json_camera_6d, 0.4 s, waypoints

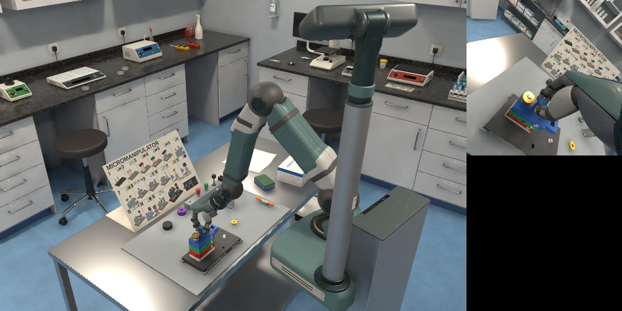R -114 264 1535, -5 90 44, -79 -30 53, 10, tips 16 35 124, 23 60 125, 7 60 125. Base. Camera 1125, 0 -87 -49
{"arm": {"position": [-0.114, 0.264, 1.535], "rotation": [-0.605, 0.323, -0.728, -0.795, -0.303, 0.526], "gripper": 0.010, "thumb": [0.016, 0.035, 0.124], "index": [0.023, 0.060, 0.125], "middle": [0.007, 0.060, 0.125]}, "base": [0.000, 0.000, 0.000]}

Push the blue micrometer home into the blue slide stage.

{"arm": {"position": [-0.114, 0.265, 1.536], "rotation": [-0.605, 0.323, -0.727, -0.795, -0.301, 0.527], "gripper": 0.013, "thumb": [0.016, 0.032, 0.124], "index": [0.024, 0.062, 0.125], "middle": [0.007, 0.062, 0.125]}, "base": [0.000, 0.000, 0.000]}
